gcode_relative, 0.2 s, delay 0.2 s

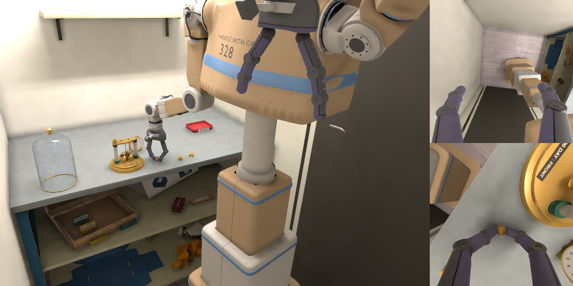R 58 -536 817, 0 0 -100, 47 -88 0, 13, tips 0 -15 146, 0 14 147. L 332 308 1368, 0 0 -100, 0 -100 0, 126, tips 0 75 146, 0 -74 147. Base. Camera 706 600 1507, -59 -68 -43, -76 64 4

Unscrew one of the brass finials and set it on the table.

T1 G91 G1 X0.0 Y0.0 Z0.0 A0.0 B0.0 C0.0 S29.3
T1 M100 (thumb) 0.0 -4.0 -0.1
T1 M100 (index) 0.0 4.7 0.2
